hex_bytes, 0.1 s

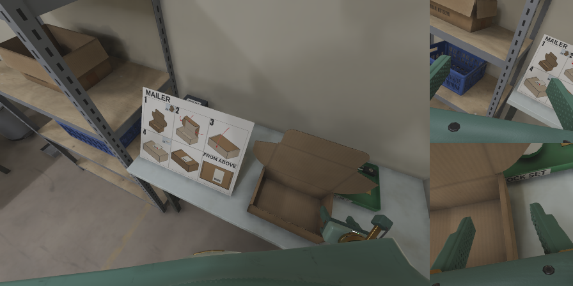R 356 572 150, 29 65 71, 92 2 -39, 64. L -507 366 44, 6 10 99, 100 -6 -5, 110. Base. Camera 693, 0 81 59, 100 0 0

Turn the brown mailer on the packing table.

8008008008008008006B380080080080080080000081778984A
